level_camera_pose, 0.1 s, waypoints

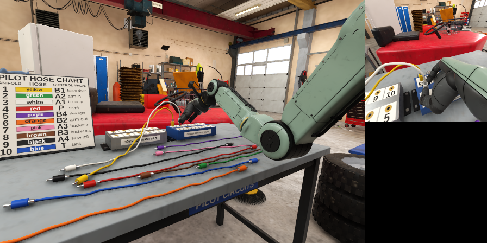R -10 163 884, -62 78 3, 4 -1 100, 3, tips 22 40 129, 24 69 131, 8 55 75, -14 52 66. Camera 1100, 1 18 98, 100 -4 0
R498541471438578503504499600003t500500500i500500500m500500500r500500500

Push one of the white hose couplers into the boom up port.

R498543471438578503504499600000t502512494i502489494m500500499r500499501
